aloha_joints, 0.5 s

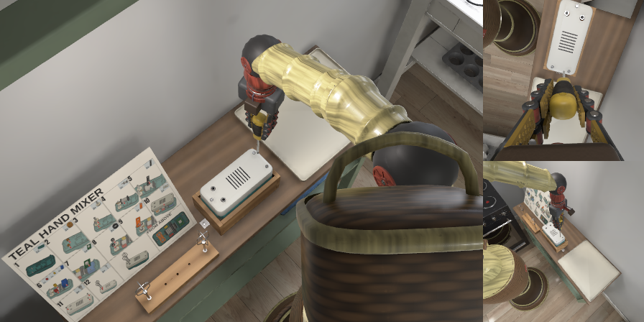R joints -12 -2 27 99 0 56 -117, 516 105 320, 0 0 -100, 78 63 0, 30. Torso joints 315. Base. Camera -38 339 1439, 39 -13 -91, -33 -94 -1
[-0.212, -0.031, 0.468, 1.724, -0.001, 0.978, -2.042, 0.23, 0.315, 0.000, 0.000, 0.000]

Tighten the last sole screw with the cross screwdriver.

[-0.217, 0.005, 0.470, 1.693, -0.005, 0.962, -2.783, 0.16, 0.315, 0.000, 0.000, 0.000]
